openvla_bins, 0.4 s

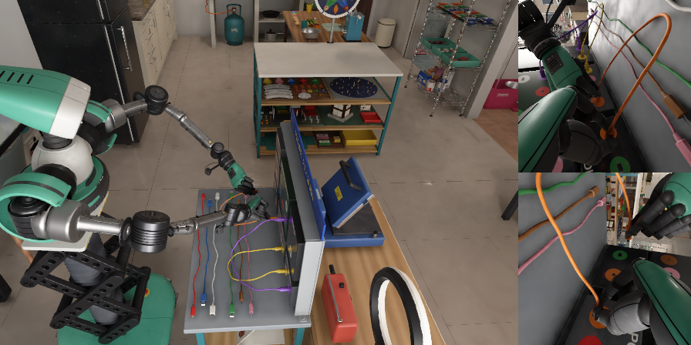R 34 175 1373, 77 45 45, -8 -63 77, 0, tips 17 38 124, 17 55 125, 7 45 64, -10 42 57, -22 41 52. L -27 76 1463, 76 47 45, -7 -62 78, 2, tips 15 -34 124, 16 -58 126, 7 -45 65, -10 -43 57, -21 -41 52. Base. Camera 1840, 2 -78 -62

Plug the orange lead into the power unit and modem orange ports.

127 128 128 129 138 111 0 128 130 127 129 125 127 128 128 129 128 128 129 128 128 128 128 128 128 128 128 128 0 128 128 128 128 128 128 128 128 128 128 128 128 128 128 128 128 128 128
